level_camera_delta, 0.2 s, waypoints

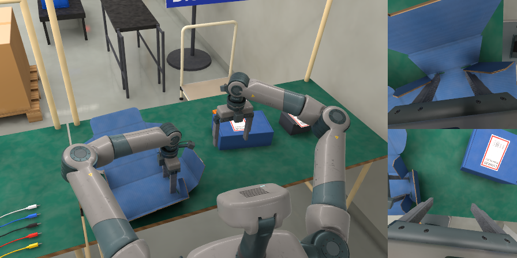R 183 891 1016, 0 100 1, 95 -1 33, 120. L -58 1062 934, -1 100 0, 36 0 -93, 80. Base. Camera 1077, 3 64 77, 100 -4 0

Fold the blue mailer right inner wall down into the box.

R501498500499500499500 L543506521500504499499 B500500500
